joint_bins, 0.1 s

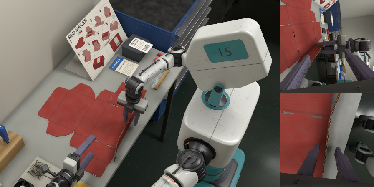R joints 67 18 -76 101 69 -99 -15, 408 -29 48, 2 1 -100, -100 -6 -2, 40. L joints 70 69 -92 79 -11 75 -17, 453 239 167, 1 -98 -22, 3 -22 98, 90. Torso joints 392. Base. Camera -9 868 1477, 25 -58 -78, -89 -46 6

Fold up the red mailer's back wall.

128 128 128 128 128 128 128 80 128 128 128 128 128 128 128 179 128 128 128 128
